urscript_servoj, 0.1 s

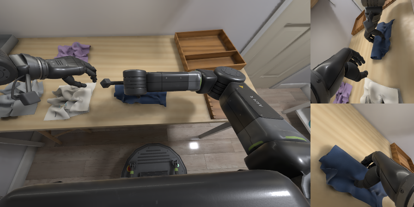R joints 78 9 -83 109 32 -102 90, 459 58 18, 2 0 -100, 100 -2 2, 45, tips 15 5 124, 21 64 126, 4 65 125, -13 62 122, -28 90 109. L joints 78 82 -62 130 88 -52 -10, 430 246 122, 21 0 -98, -57 82 -12, 26, tips 15 -26 124, 21 -67 125, 4 -67 125, -13 -68 121, -28 -69 109. Torso joints 176. Base. Head -3 54. Camera 149 -2 475, 44 -3 -90, -5 -100 1
servoj([1.3700, 0.1656, -1.4506, 1.8970, 0.5593, -1.7753, 1.5706]) # right
rq_move(136) # right
set_thumb([0.015, 0.005, 0.124]) # right
set_index([0.021, 0.064, 0.126]) # right
set_middle([0.004, 0.065, 0.125]) # right
set_ring([-0.013, 0.062, 0.122]) # right
set_little([-0.028, 0.090, 0.109]) # right
servoj([1.3548, 1.4252, -1.0809, 2.2641, 1.5393, -0.9079, -0.1709]) # left
rq_move(187) # left
set_thumb([0.015, -0.026, 0.124]) # left
set_index([0.021, -0.067, 0.125]) # left
set_middle([0.004, -0.067, 0.125]) # left
set_ring([-0.013, -0.068, 0.121]) # left
set_little([-0.028, -0.069, 0.109]) # left
set_torso([0.176])
set_base([0.000, 0.000, 0.0000])
set_head([-0.0549, 0.9375])

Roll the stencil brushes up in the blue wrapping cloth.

rq_move(181) # right
set_thumb([0.016, 0.020, 0.124]) # right
set_index([0.020, 0.054, 0.124]) # right
set_middle([0.004, 0.063, 0.125]) # right
set_ring([-0.013, 0.059, 0.121]) # right
set_thumb([0.015, -0.027, 0.124]) # left
